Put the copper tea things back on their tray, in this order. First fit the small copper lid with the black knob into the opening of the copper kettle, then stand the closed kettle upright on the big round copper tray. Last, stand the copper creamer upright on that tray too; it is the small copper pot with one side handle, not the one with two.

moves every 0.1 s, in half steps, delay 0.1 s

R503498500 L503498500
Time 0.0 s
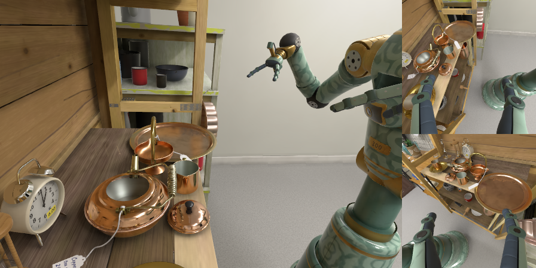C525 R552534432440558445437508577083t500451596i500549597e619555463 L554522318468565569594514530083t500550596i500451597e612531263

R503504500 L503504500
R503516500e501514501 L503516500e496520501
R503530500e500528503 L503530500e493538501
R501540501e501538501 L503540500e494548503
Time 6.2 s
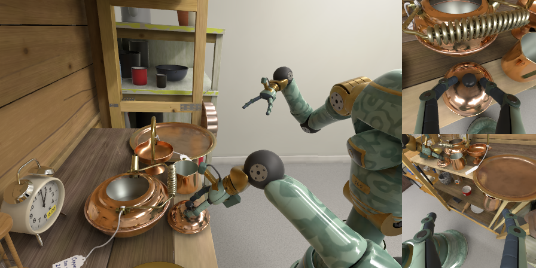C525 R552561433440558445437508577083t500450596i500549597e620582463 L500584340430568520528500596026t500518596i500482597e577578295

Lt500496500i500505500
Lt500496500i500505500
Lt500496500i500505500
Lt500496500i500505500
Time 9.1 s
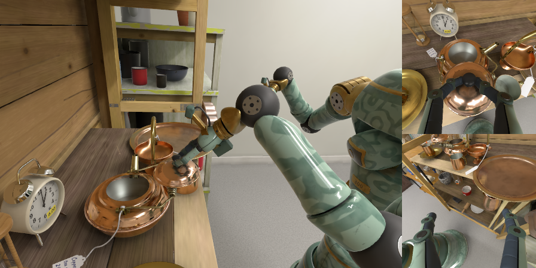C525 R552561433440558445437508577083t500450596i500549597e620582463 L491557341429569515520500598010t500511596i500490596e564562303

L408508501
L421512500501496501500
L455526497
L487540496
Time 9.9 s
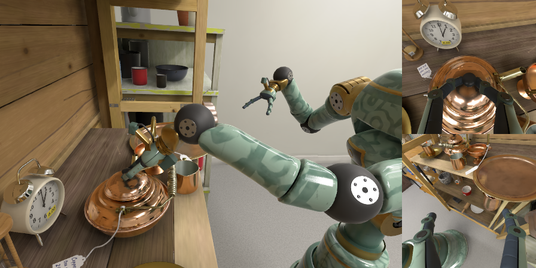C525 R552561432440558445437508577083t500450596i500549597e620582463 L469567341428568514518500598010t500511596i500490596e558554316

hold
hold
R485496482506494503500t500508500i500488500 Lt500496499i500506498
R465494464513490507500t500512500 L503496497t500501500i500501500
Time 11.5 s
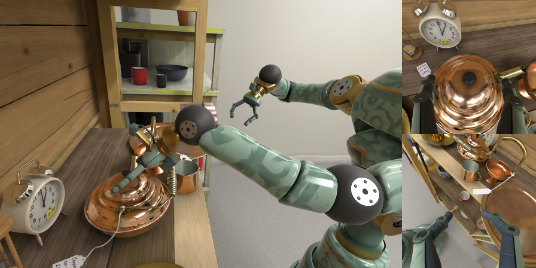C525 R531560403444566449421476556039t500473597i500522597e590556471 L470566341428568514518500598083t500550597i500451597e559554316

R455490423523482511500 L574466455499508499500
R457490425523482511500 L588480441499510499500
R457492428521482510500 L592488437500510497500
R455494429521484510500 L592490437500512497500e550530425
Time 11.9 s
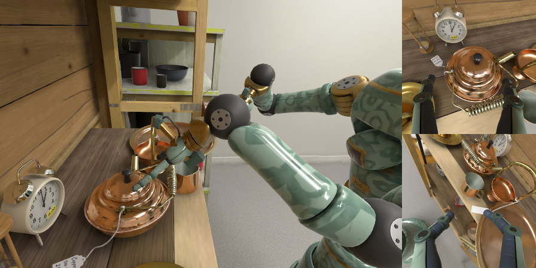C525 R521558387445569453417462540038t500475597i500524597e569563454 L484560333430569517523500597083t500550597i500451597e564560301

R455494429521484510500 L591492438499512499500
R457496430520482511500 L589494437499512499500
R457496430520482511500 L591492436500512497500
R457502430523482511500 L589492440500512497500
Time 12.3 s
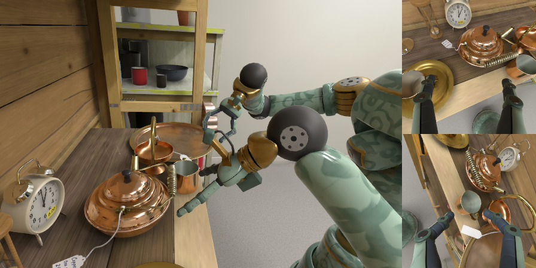C525 R510558371446572457416450522038t500475597i500524597e556560438 L503558319432570522531500595083t500550597i500451597e577565284

R457510433523482511500 L582494444497512497500
R459520439520484511500 L565494455499508499500
R464526443518484510500 L547494471500506497500e538500476
R469526455516486507500 L526496486
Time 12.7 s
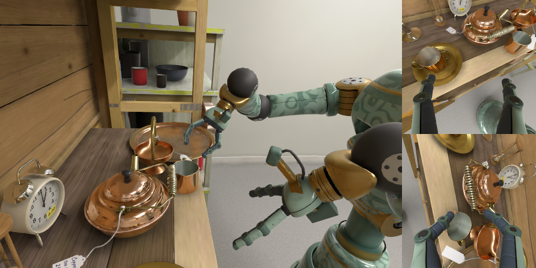C525 R500560356445574462419441501038t500475597i500524597e550556422 L521557306436572527539500592083t500550597i500451597e593564271

R478522469511490506500 L509498497
R489512483507494504500
L503498503
hold
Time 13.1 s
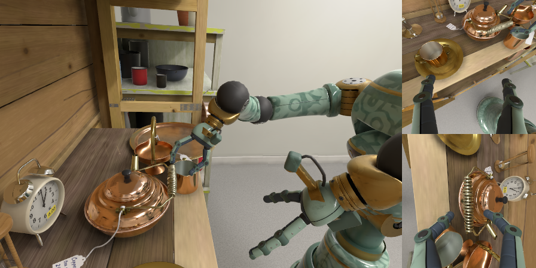C525 R495565348445576465422438489038t500475597i500524597e549555414 L524557304437572528540500592083t500550597i500451597e596564270

R503498503
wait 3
R504498504 L503498506
hold
R504498504 L501498504
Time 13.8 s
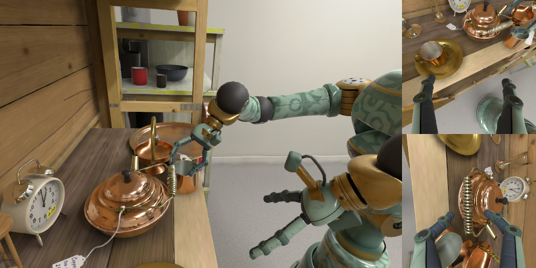C525 R495565347445575465422438489038t500475597i500524597e549555414 L524557305437572528540500592083t500550597i500451597e596564270

hold
hold
R494508497
R487522493
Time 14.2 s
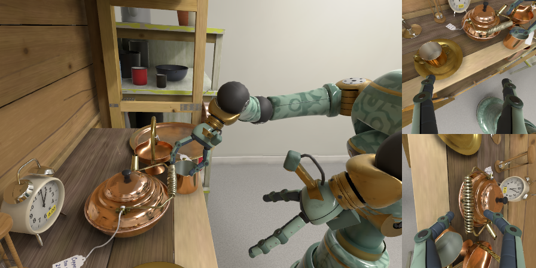C525 R495565348445575465422438489038t500475597i500524597e549555414 L524557305437572528540500592083t500550597i500451597e595565270

R483528491499500499500
R482530493
R484524493
R490518496
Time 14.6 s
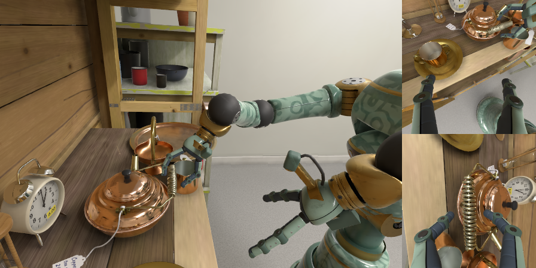C525 R491572345445576464422439489038t500475597i500524597e549557411 L524557305437572528540500592083t500550597i500451597e595565270

hold
R501502501
hold
hold
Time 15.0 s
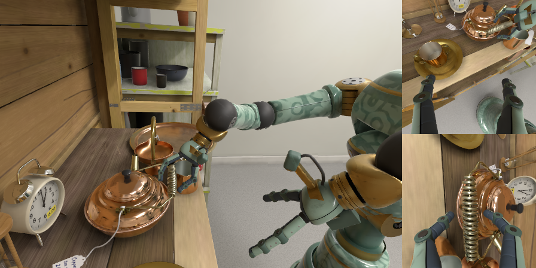C525 R490574345445576464422438489038t500475597i500524597e549558409 L524557305437572528540500592083t500550597i500451597e595565270

R501498501499502501500t500505500i500495500
R500500500
R500502500500500500500t500505500i500495500
R500502500t500506500i500495500
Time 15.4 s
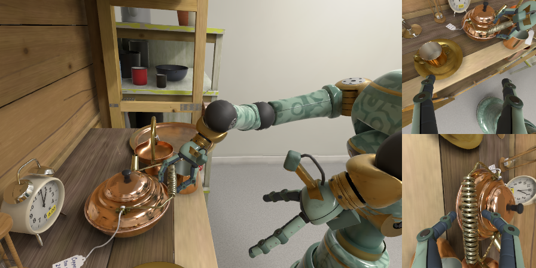C525 R489574344445575464422438490031t500479597i500521597e549558409 L524557305437572528540500592083t500550597i500451597e595565270

R500502500t500506500i500495500
Rt500506500i500495500
R501498501t500506500i500495500
R500494503499500501500t500506500i500495500
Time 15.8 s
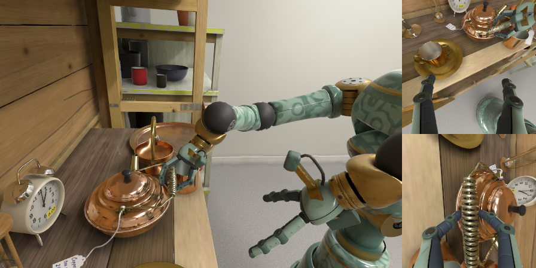C525 R489575344445575465422438490019t500486597i500515597e549558408 L524557305437572528540500592083t500550597i500451597e595565270

R496482501499500507500t500506500i500495500
R490468501498500516500t500506500i500495500
R482456498497500523500t500501500i500495500
R473448498497500528500i500494500
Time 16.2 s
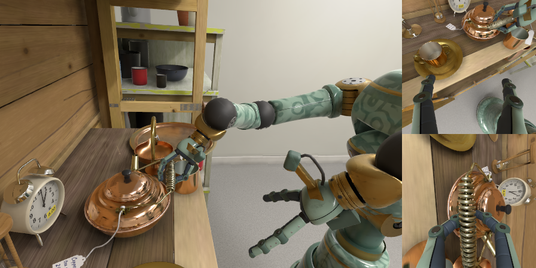C525 R486570343439570464427432490007t500492597i500510597e549557408 L524557305437572528540500592083t500550597i500451597e595565270

R465448498497500528500i500494500e496476490
R458454497497502528500i500494500e496474484
R453460495496502530500t500505498i500495497
R451468495497500528500t500516492i500481488
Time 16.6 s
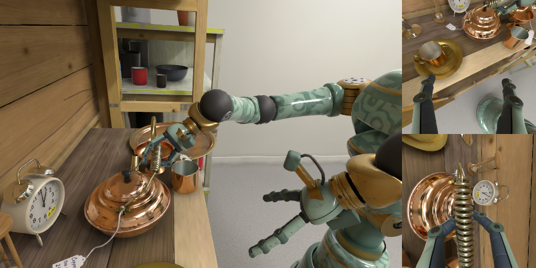C525 R477560342425555463444418493002t500491597i500504597e548552407 L524557305437572528540500592083t500550597i500451597e595564270

R452472497497500523500t500526483i500471473
R460470497497500514500t500525481i500471471
R482452496499500507500t500518488i500479483
R500432494t500519488i500480484
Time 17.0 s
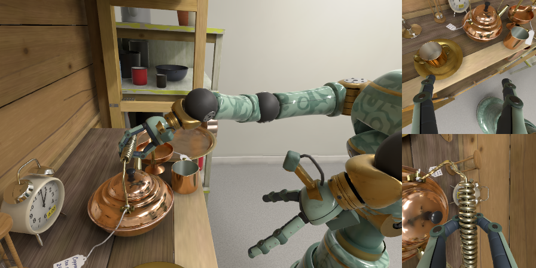C525 R467553340418543462456410494000t500494596i500499594e548548400 L524557305437572528540500592083t500550597i500451597e595565270

R507422493t500527477i500471468
R510422493t500528476i500470466
R511438494
R509456497
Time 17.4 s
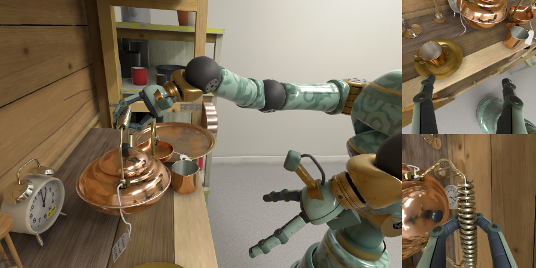C525 R467537338418542462457410494000t500495596i500499593e549539395 L524557305437572528540500592083t500550597i500451597e595564270

R507476501
hold
hold
R504498504
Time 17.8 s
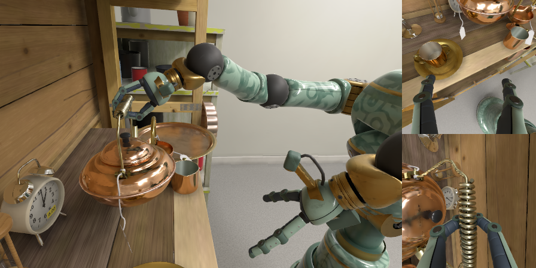C525 R468533338418542462456410494000t500495596i500498593e549535394 L524557305437572528540500592083t500550597i500451597e595565270

hold
hold
hold
hold
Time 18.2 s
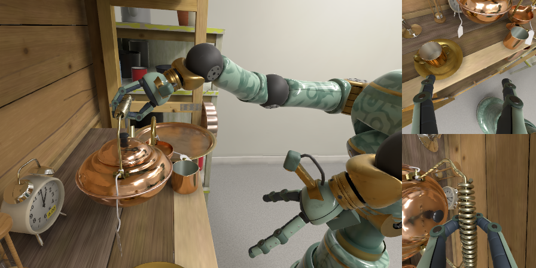C525 R467534338418542462456410494000t500494596i500498593e549535393 L524557305437572528540500592083t500550597i500451597e595564270

R507496504
R508496506
hold
hold
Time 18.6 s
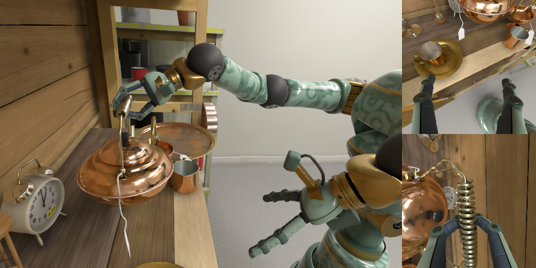C525 R468533338418542462456410494000t500494596i500498593e549535394 L524557305437572528540500592083t500550597i500451597e595564270

hold
hold
hold
hold
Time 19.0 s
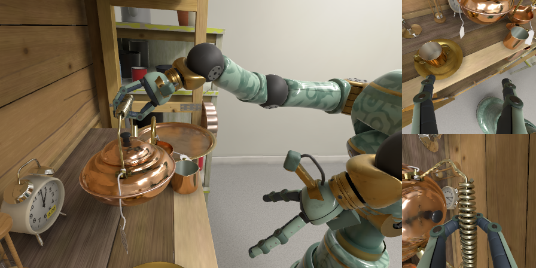C525 R468533338418542462456410494000t500495596i500498593e549535394 L524557305437572528540500592083t500550597i500451597e595564270

hold
R511498506
R517498509
R527496510500502497500
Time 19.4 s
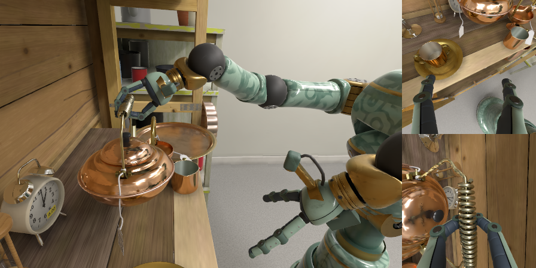C525 R469533338418542462456410494000t500494596i500498593e549536395 L524557305437572528540500592083t500550597i500451597e595564270

R540496514501504496500
R554494517500506494500e495510541
R565494520500506494500
R576494526499508493500
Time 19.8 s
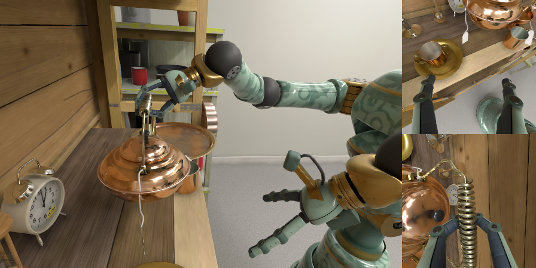C525 R478533341418545465453412496000t500494596i500498593e547539402 L524557305437572528540500592083t500550597i500451597e595564270

R585494534500508492500
R583492544501510490500
R577492553500510489500
R563494564500510489500e505502554
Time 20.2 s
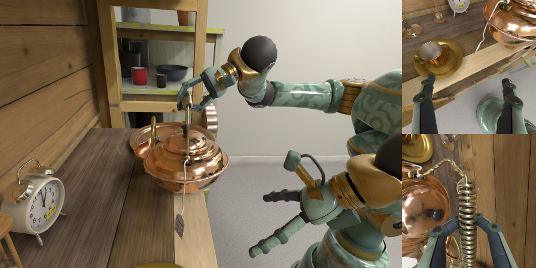C525 R495532349419550471448415499000t500494596i500498593e547542413 L524557305437572528540500592083t500550597i500451597e596564270

R549496572501510490500e508500559
R533496582500510492500
R521498592500510492500
R508498599501510490500
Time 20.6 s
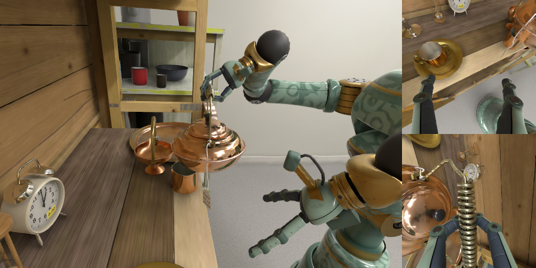C525 R504532366421556477442419503000t500494596i500498593e549542426 L524557305437572528540500592083t500550597i500451597e595565270

R501498603501510490500
R497500605500510492500
R492500606500510492500
R491498605499510490500
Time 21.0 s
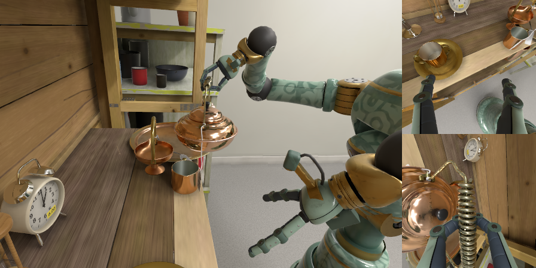C525 R503533389423562483437423507000t500494596i500498593e554544441 L524557305437572528540500592083t500550597i500451597e595564270

R489498603499510490500e536496554
R487500600500510492500
R482504596501510490500
R471508588500508492500
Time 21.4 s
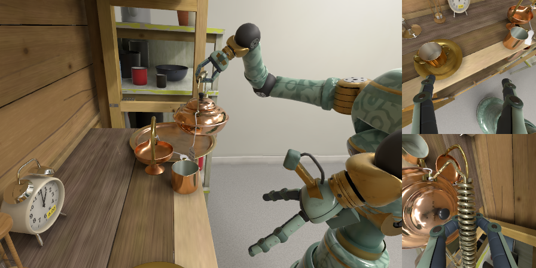C525 R500534411427567489432428512000t500494596i500498593e563544453 L524557305437572528540500592083t500550597i500451597e596564270

R460512576500510492500
R447516563500510492500
R440520551501508493500
R435526536501506493500
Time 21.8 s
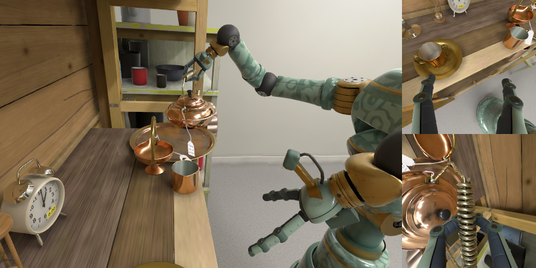C525 R489537428431572494428432517000t500494596i500498593e565544455 L524557305437572528540500592083t500550597i500451597e596564270

R431530524500506494500
R435534514501506496500t500523483i500476477
R443538505501506496500t500516489i500484487
R458538503t500508495i500494495
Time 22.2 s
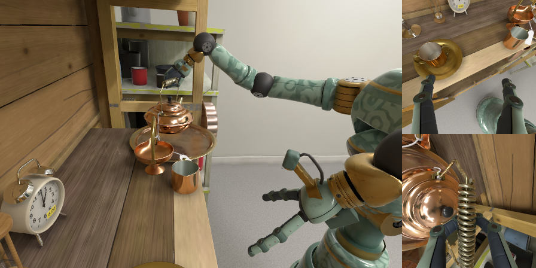C525 R474546433434575497426436520000t500494596i500498593e558543447 L524557305437572528540500592083t500550597i500451597e596564270

R470536501t500502499i500503501
R482530501t500502499
R492526500
R499520499
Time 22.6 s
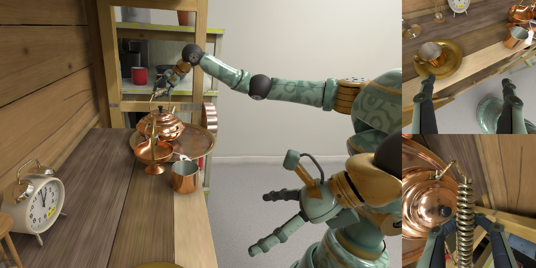C525 R467554433434575498426436521000t500492596i500502594e555544441 L524557305437572528540500592083t500550597i500451597e596564270

R503512500t500514491i500485489
R506508500t500524481i500474473
Rt500524480i500472470
R503502500t500517488i500480483
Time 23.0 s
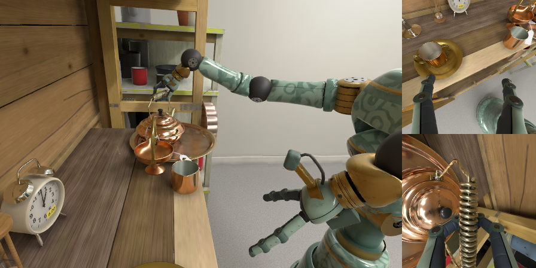C525 R467557433434575498426436521000t500495594i500500592e555545441 L524557305437572528540500592083t500550597i500451597e596564270

Rt500509494i500490493
Rt500496502i500507505
Rt500495502i500508505
Rt500495502
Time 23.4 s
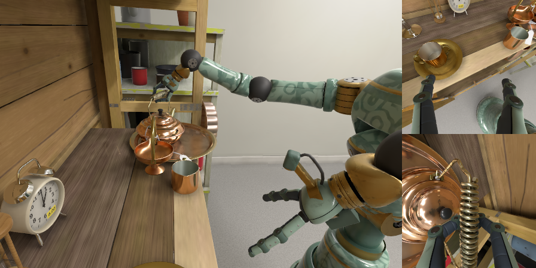C525 R467557433434575498426436521000t500493595i500502594e555546441 L524557305437572528540500592083t500550597i500451597e596564270

Rt500499501i500502502
R504498499i500499500
R503498497t500498500i500499500
Rt500511494i500483489
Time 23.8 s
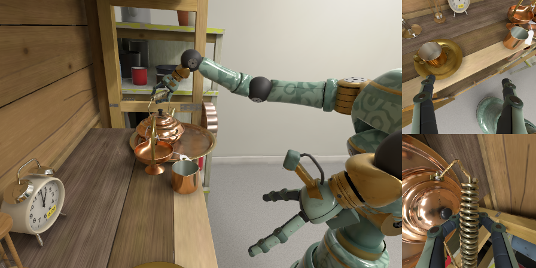C525 R467557432434575498426436521004t500491596i500506597e555546441 L524557305437572528540500592083t500550597i500451597e596564270

Rt500503500i500497500
hold
hold
R506498500t500486500i500518500
R508496500t500474500i500529500
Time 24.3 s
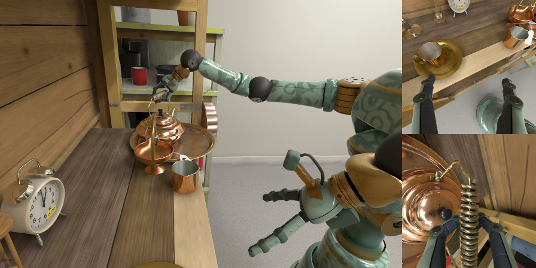C525 R467557432434575498426436521000t500493596i500503597e555546440 L524557305437572528540500592083t500550597i500451597e596564270

R508496500t500465500i500538500
R507496499t500469500i500535500
R507496499t500480499
R508496500i500511498
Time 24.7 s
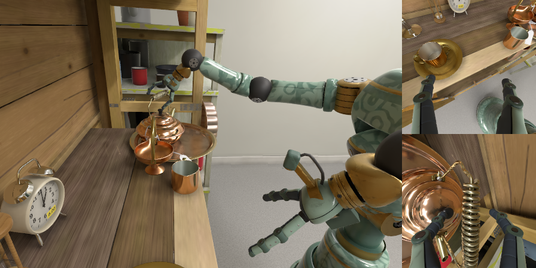C525 R467557432434575498426436521068t500460598i500538599e555546441 L524557305437572528540500592083t500550597i500451597e596564270

R508494500
R507494501 L501500504
R507494501 L496504521500502503500
R506494500 L490510544
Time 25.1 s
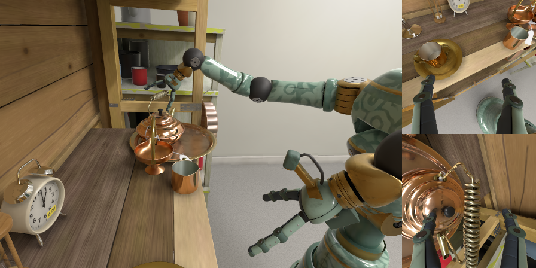C525 R468556432434575498426436521083t500451597i500549597e556546442 L524557305437572528540500592083t500550597i500451597e595564270

R507494501 L481516566501502504500
R511492500 L475518580501502504500
R521482502 L477520588501502504500
R534470503 L475520589503504506500
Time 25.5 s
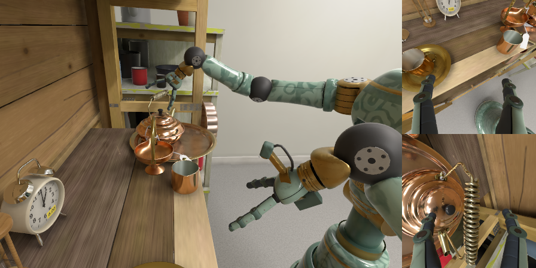C525 R470555432434575498426436521083t500450596i500549597e556546443 L519561319435571529542500591083t500550597i500451597e588568276

R554464512500502500500e524494538 L475520589503504506500e454526559
R571466517500506500500 L475520586501502504500
R580476527500508500500 L475522586503502503500
R586486533500510500500 L475522586504504504500
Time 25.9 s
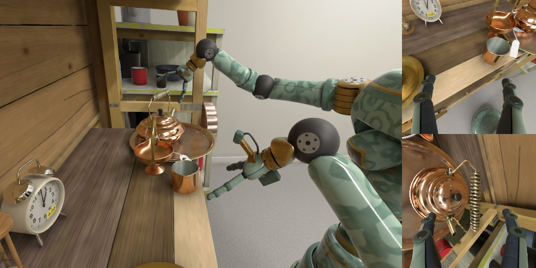C525 R480548435434575499427436522083t500450596i500549597e562546452 L513565338434568532544501590083t500550597i500451597e578573288

R589490536500510500500 L477520585503504506500
R587490534499510499500 L478518578501502504500
R580492533499508499500 L484514558501502504500
R569492527500506500500 L490508538
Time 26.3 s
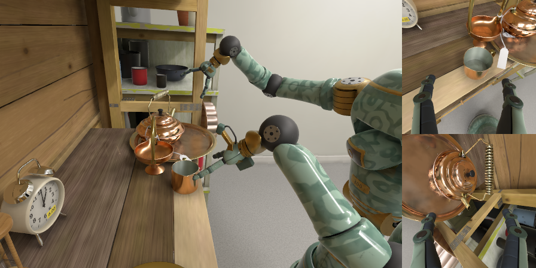C525 R499546443434575504428436528083t500450596i500549597e575546465 L507570357432565535546500589083t500550597i500451597e572575301

R554492517500506500500 L497504517
R535496510500504500500 L500500503
R518498504
R507498501
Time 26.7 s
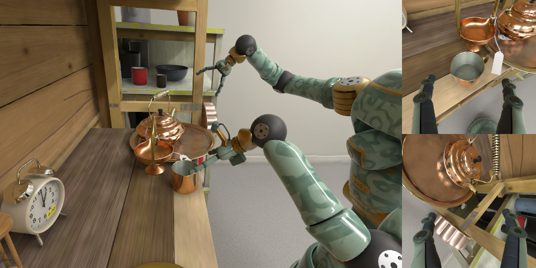C525 R510545448435575507430436531083t500450596i500549597e586544471 L506572363432564535547501589083t500550597i500451597e570575305

hold
hold
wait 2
L504498496
R501498496 L503498494
